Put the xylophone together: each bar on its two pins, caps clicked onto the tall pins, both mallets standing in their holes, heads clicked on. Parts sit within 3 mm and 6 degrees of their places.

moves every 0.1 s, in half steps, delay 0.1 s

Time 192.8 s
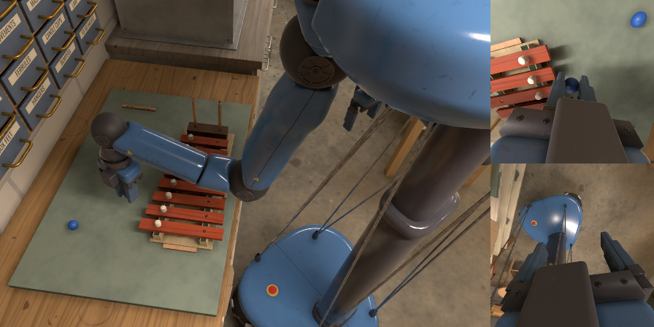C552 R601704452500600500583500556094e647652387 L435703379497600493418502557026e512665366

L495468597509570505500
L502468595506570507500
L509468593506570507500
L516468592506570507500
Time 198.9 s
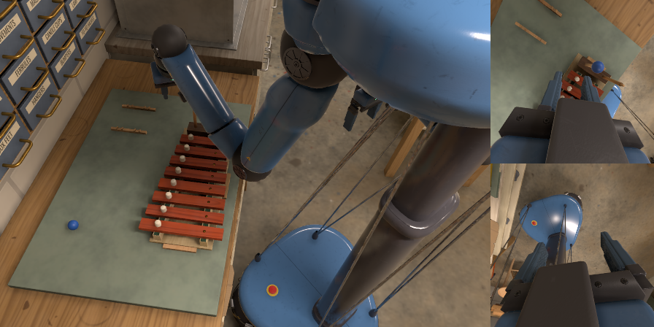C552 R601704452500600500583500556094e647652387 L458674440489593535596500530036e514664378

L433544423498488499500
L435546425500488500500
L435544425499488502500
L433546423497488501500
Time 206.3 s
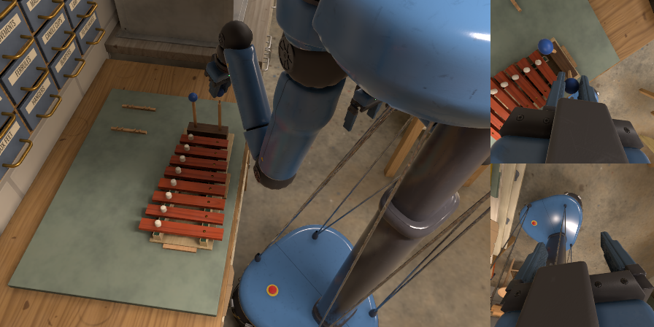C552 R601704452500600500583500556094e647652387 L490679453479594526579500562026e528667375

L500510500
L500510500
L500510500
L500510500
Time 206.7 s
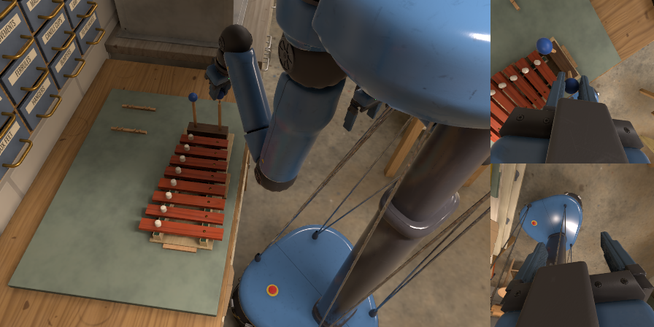C552 R601704452500600500583500556094e647652387 L490681453479594527579500562026e528667374

L500510500
L500510500
L500510500
L500510500
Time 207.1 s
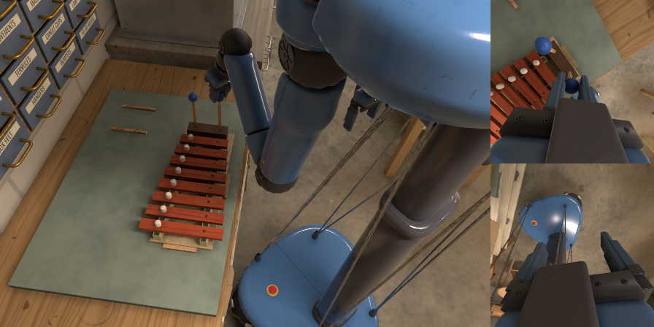C552 R601704452500600500583500556094e647652387 L490683453479594526579500562026e529667373

L500510500
L500510500
L500512500
L500514500
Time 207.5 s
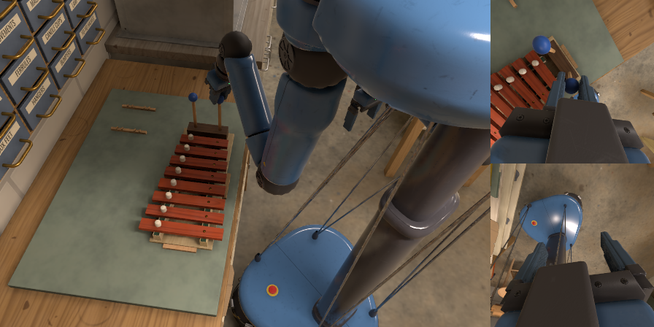C552 R602704452500600500583500556094e647652387 L490685453479594527579500562026e529667372

L500516500
L500516500
L500518500
L500520500
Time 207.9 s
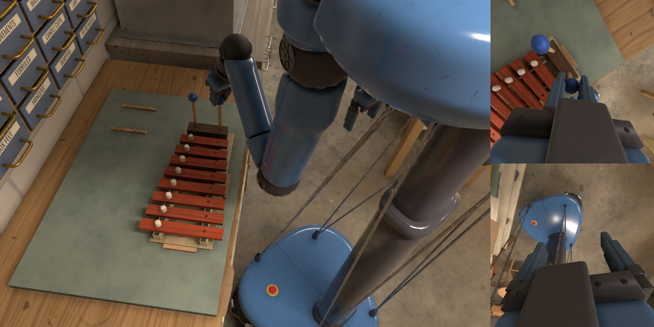C552 R602704452500600500583500556094e647652387 L490687453479594527579500562026e529667371

L501524498
hold
L496524499
hold
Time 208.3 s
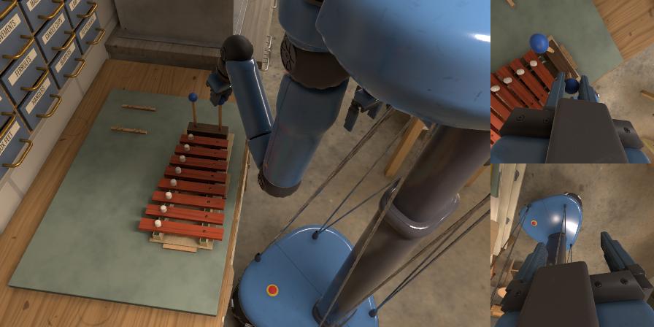C552 R602704452500600501583500556094e647652387 L490687453479594528579500561026e530667370

hold
L500512500498500499500
L500502500500500500510
hold
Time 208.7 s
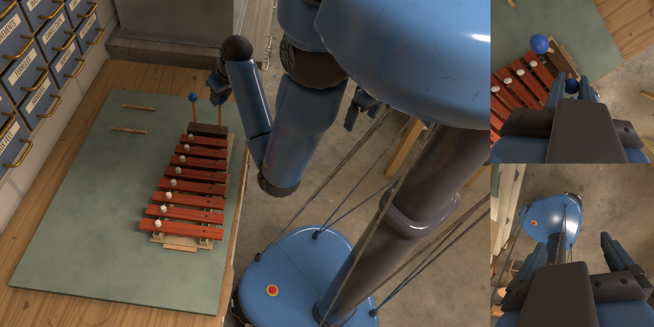C552 R602704452500600500583500556094e647652387 L490687453478594528579500561026e530668370

L500502500
hold
hold
hold
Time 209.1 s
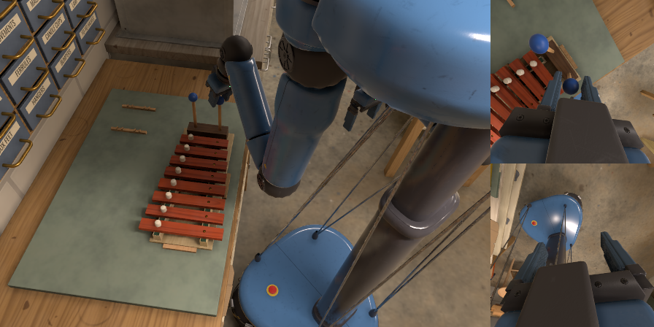C552 R601704452500600500583500556094e647652387 L490687453479594528579500561036e530667370

L498496499
L497484501
L502466501
L509440499501500503500
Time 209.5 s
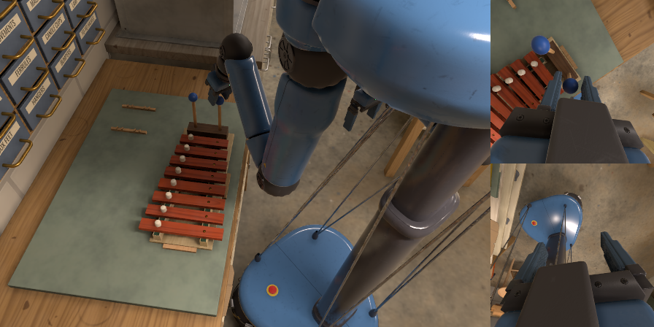C552 R601704452500600500583500556094e647652387 L490684453479594528579500562036e529667372

L517418500505500504508
L539418498510500508500
L566430496516500513516
L582452493519498516500
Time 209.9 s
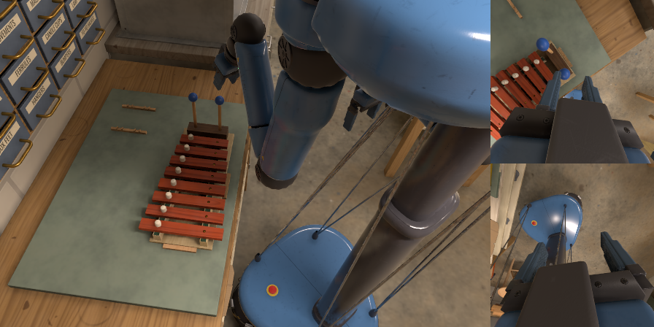C552 R601704452500600500583500556094e647652387 L497668453474591533579500562046e529667375

L586470495522500515503
L566486496517500511500
L542496497510500508500
L517500500505500504500
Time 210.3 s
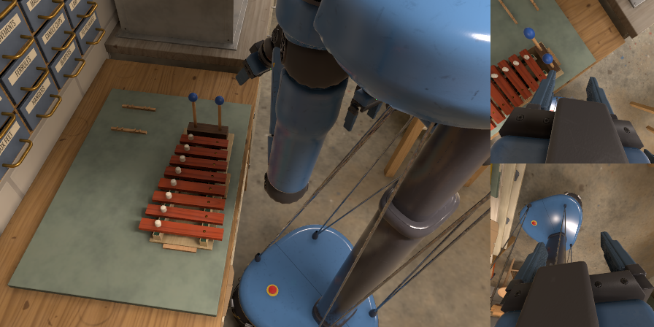C552 R602704452500600500583500556094e647652387 L513662451465582545578500562056e533668367

L504502501
hold
hold
hold
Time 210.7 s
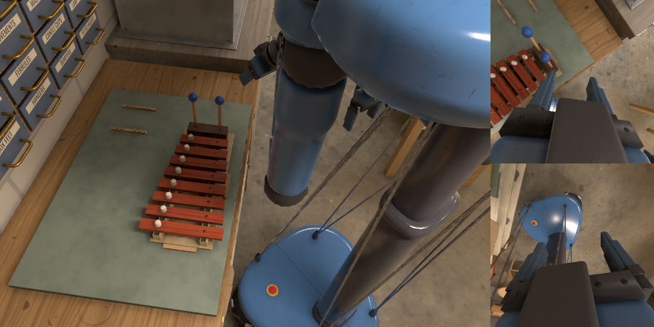C552 R601704452500600500583500556094e647652387 L514663452464581546578500562056e533668364

hold
hold
hold
hold
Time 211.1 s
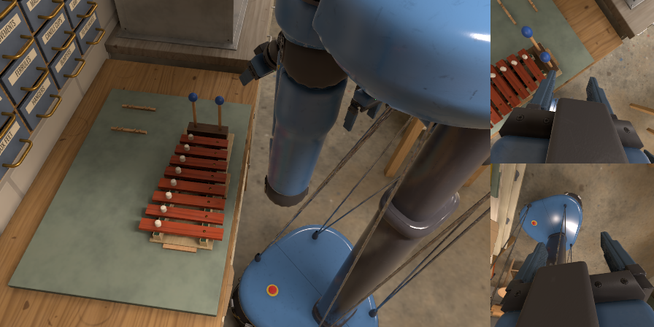C552 R601704452500600500583500556094e647652387 L514663451464581546578500562056e533668364

hold
hold
hold
hold
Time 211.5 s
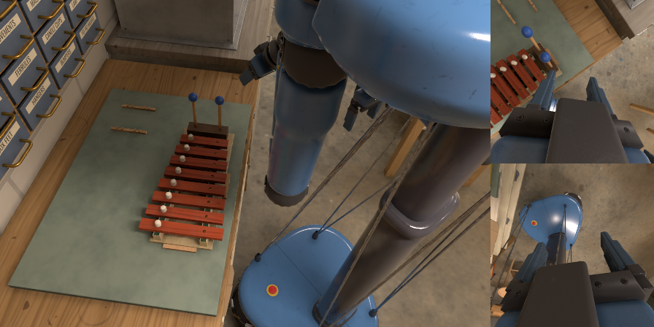C552 R601704452500600500583500556094e647652387 L514663451464581546578500562056e533668365

done
